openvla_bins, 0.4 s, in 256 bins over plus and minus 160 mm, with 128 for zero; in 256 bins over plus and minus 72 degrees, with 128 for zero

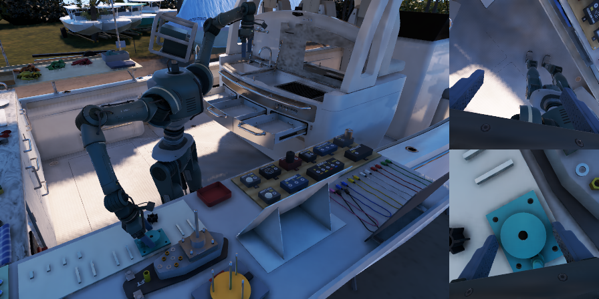R -276 321 1073, 39 72 57, 31 48 -82, 78. L 116 -511 1524, 0 86 51, -31 48 -82, 110. Base. Camera 865, 0 -86 -51

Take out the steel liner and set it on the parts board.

165 105 102 128 134 131 154 128 128 128 128 128 128 255 128 128 128
